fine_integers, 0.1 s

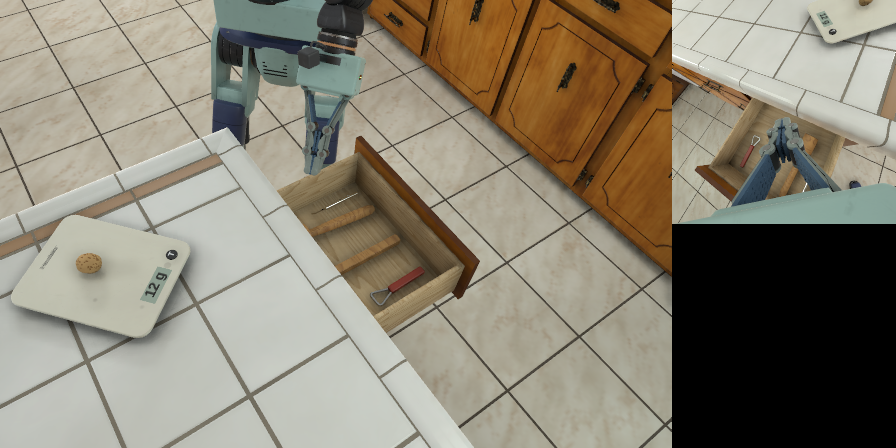R 461 188 293, 61 -5 -79, -9 -100 -1, 0. Camera 1065 313 971, -58 -8 -81, -19 98 5
46146,18847,29320,29522,-1372,10017,0

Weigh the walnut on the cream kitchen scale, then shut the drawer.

43090,23104,27720,29471,-1911,9889,0
